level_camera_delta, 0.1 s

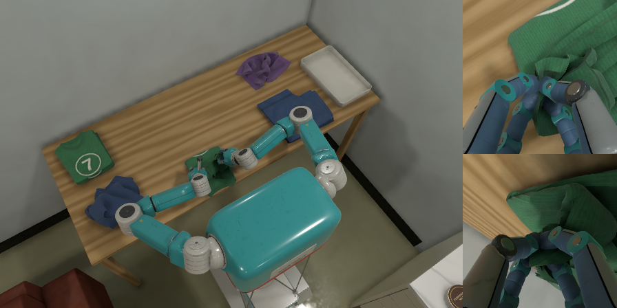R -41 1500 791, -49 74 46, -72 -5 -69, 2, tips 0 -5 123, 7 0 121, 0 11 118, -10 0 123. L -160 1502 710, -18 75 64, 76 -30 58, 0, tips 0 7 123, 8 0 124, 0 -7 123, -11 0 120. Base. Camera 2351, 0 88 47, 100 0 0

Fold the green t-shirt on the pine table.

R499490504498500499498t500533469i464500461m500469472r541500455 L498489504499500500499t500466468i458500452m500542452r536500465 B500500500
